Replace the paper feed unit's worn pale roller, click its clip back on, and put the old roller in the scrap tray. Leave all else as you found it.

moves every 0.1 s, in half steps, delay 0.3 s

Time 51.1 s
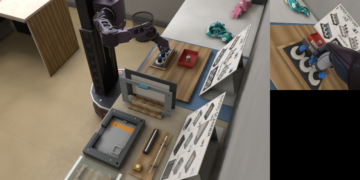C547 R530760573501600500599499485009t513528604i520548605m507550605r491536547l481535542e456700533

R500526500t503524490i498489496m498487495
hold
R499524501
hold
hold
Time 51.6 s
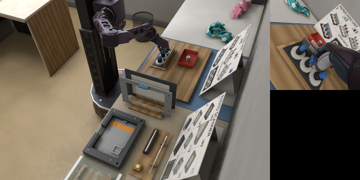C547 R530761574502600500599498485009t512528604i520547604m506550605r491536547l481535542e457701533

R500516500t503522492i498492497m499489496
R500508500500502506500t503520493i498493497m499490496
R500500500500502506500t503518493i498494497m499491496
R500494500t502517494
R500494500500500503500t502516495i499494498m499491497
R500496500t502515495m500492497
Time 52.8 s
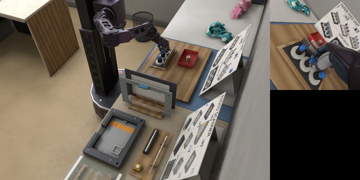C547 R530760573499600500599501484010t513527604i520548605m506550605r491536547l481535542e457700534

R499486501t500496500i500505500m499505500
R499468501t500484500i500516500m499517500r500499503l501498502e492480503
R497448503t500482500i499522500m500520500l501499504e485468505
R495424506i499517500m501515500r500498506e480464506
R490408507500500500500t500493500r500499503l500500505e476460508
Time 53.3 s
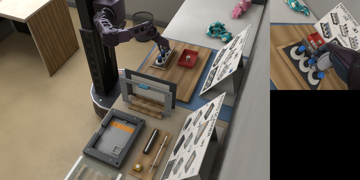C547 R530757573499600500599501484023t513521605i521555605m505557605r491536547l481534543e456698534

R485402510501498499500t500498500e472460509
R483410512r500500502l500499503e475464509
R485428510l500500501
R489448509l501500501
R495472506r500500502
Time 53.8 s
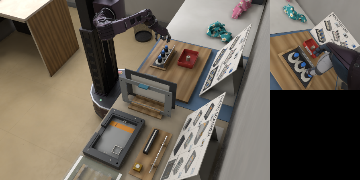C547 R527734575500600501599500485053t513506605i520572605m506572605r492534552l482533549e450688536

R497490503499500499500
hold
R501500501
hold
hold
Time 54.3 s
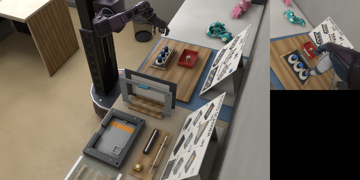C547 R525727575500600500599500485053t513506605i520572605m506572605r492534555l482533550e448686537

hold
hold
hold
hold
hold
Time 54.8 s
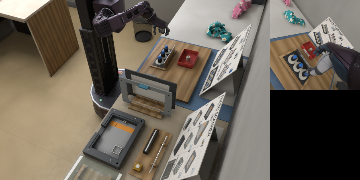C547 R525727575500600500599500485053t513506605i520572605m506572605r492534555l482533550e448686537

hold
hold
hold
hold
hold
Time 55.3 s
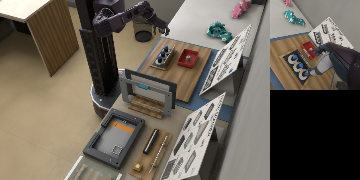C547 R525727575500600500599500485053t513506605i520572605m506572605r492534555l482533550e448686537

done
